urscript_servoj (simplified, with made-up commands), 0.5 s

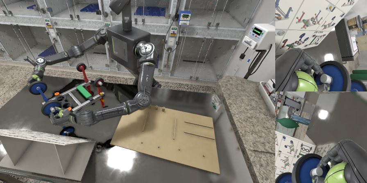R joints 49 38 -34 64 111 -53 49, 644 -189 125, 3 100 -1, 87 -3 -50, 6, tips 16 31 124, 16 59 125, 7 45 62, -10 43 56, -22 42 51. L joints 56 35 -53 69 116 -39 55, 644 89 124, -1 -100 0, -86 1 50, 4, tips 16 -33 124, 16 -61 125, 7 -44 67, -10 -42 60, -22 -40 54. Torso joints 437. Base. Camera 663 741 725, -51 -51 -69, -71 70 1
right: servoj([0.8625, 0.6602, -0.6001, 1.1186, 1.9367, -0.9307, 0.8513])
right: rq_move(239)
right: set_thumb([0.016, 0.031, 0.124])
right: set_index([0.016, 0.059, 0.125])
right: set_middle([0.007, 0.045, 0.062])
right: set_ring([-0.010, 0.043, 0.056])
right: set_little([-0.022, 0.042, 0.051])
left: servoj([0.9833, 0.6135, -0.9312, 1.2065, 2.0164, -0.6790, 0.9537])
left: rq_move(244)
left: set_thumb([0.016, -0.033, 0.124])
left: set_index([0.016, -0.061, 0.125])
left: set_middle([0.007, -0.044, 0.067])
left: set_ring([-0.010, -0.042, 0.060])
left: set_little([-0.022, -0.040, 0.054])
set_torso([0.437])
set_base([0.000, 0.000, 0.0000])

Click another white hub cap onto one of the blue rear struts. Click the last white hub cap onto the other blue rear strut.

right: servoj([0.8665, 0.6563, -0.6026, 1.1164, 1.9334, -0.9304, 0.8539])
right: rq_move(255)
right: set_thumb([0.019, 0.054, 0.116])
right: set_index([0.020, 0.038, 0.116])
right: set_middle([0.007, 0.045, 0.063])
right: set_ring([-0.010, 0.042, 0.056])
right: set_little([-0.021, 0.041, 0.051])
left: servoj([0.9863, 0.6087, -0.9326, 1.2044, 2.0144, -0.6780, 0.9563])
left: rq_move(255)
left: set_thumb([0.017, -0.047, 0.120])
left: set_index([0.017, -0.048, 0.120])
left: set_middle([0.007, -0.045, 0.065])
left: set_ring([-0.011, -0.043, 0.058])
left: set_little([-0.022, -0.041, 0.053])
set_base([0.000, 0.000, -0.0002])
